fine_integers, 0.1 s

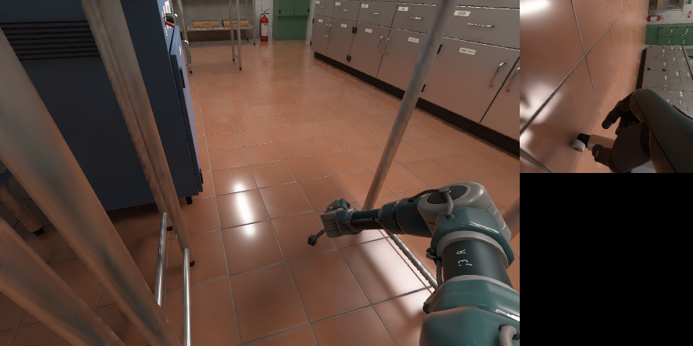R 526 -585 86, -14 -72 -68, 98 -20 1, 14, tips 15 27 124, 16 67 125, 6 44 74, -10 40 66, -22 39 60. Base. Head -26 37. Camera 130 -41 759, 72 -34 -61, -43 -90 0
52566,-58512,8592,19244,15708,-8383,1387,1522,2676,12431,1550,6726,12532,643,4399,7411,-981,4001,6607,-2167,3903,5966,0,0,0,-4498,6490

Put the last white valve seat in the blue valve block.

52417,-59335,7839,19246,15707,-8384,1380,1530,2602,12440,1528,6666,12539,558,4393,7421,-983,4004,6538,-2129,3905,5896,1,0,0,-4474,6499
